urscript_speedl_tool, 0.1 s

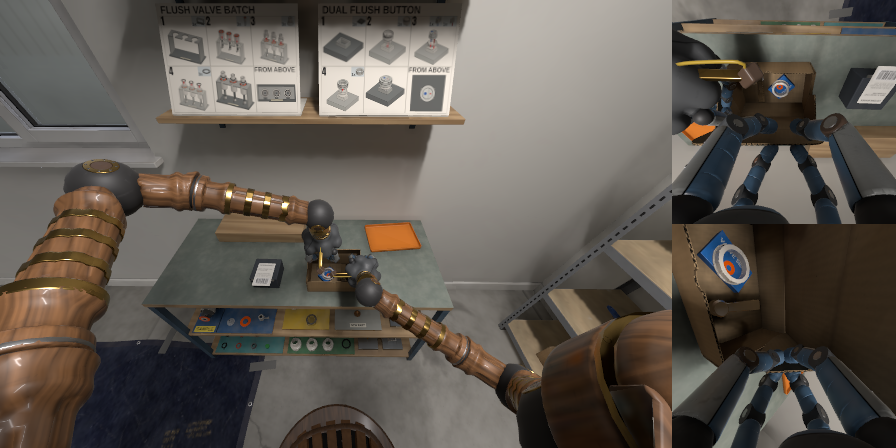R 100 767 563, 1 59 81, 72 -57 40, 3, tips 0 -11 178, 12 -1 179, -2 12 179, -14 2 180. L -47 654 532, 0 94 34, -71 24 -67, 31, tips 0 25 179, 26 0 179, 0 -25 179, -26 0 178. Base. Camera 917, 0 70 72, 100 0 0

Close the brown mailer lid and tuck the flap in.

speedl(in_tool([-0.002, 0.004, -0.003, 0.00, 0.00, 0.00]), a=5) # right
rq_move(249) # right
set_thumb([0.000, -0.015, 0.000]) # right
set_index([0.000, 0.000, 0.000]) # right
set_middle([0.002, 0.012, -0.001]) # right
set_ring([-0.011, 0.001, 0.001]) # right
speedl(in_tool([0.000, 0.000, 0.000, 0.00, 0.00, 0.00]), a=5) # left
rq_move(214) # left
set_thumb([0.000, 0.000, 0.000]) # left
set_index([0.000, 0.000, 0.000]) # left
set_middle([0.000, 0.000, 0.000]) # left
set_ring([0.000, 0.000, 0.000]) # left
set_base([0.000, 0.000, 0.00])
